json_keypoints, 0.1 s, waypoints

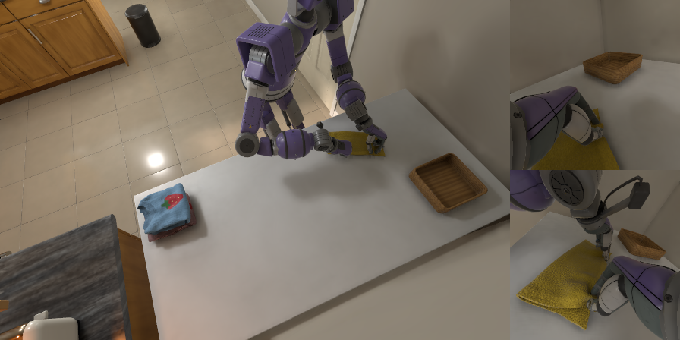R 383 -96 820, -13 21 -97, 79 62 3, 2, tips 15 34 124, 15 60 126, 7 43 73, -10 41 64. L 503 0 820, 27 -32 -91, -79 -61 -3, 0, tips 17 -37 124, 16 -58 125, 7 -43 69, -10 -41 62. Base. Camera 565 -756 1833, -37 30 -88, 75 66 -9
{"right": {"points": [398.0, -120.9, 936.3, 373.7, -103.2, 819.6, 391.3, -89.3, 820.2], "thumb": [15.1, 34.1, 124.1], "index": [15.5, 60.2, 125.6], "middle": [6.6, 42.9, 73.2], "ring": [-9.8, 41.0, 64.2]}, "left": {"points": [470.3, 37.7, 928.6, 495.2, -6.3, 819.3, 511.1, 5.9, 819.8], "thumb": [16.6, -36.7, 123.6], "index": [16.0, -58.1, 124.9], "middle": [6.7, -43.3, 68.9], "ring": [-9.9, -40.9, 62.3]}, "base": [0.0, 0.0, 0.000]}

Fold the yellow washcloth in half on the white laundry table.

{"right": {"points": [398.3, -120.4, 936.2, 371.1, -105.0, 819.4, 394.3, -86.7, 820.2], "thumb": [14.2, 28.2, 124.7], "index": [13.9, 65.1, 125.2], "middle": [6.6, 43.1, 73.5], "ring": [-9.7, 40.4, 65.4]}, "left": {"points": [471.5, 37.0, 928.9, 494.4, -8.5, 819.5, 514.3, 6.8, 820.2], "thumb": [14.6, -30.9, 124.4], "index": [15.0, -62.6, 125.7], "middle": [6.6, -43.5, 71.1], "ring": [-10.0, -40.4, 65.2]}, "base": [-0.3, 0.1, 0.000]}
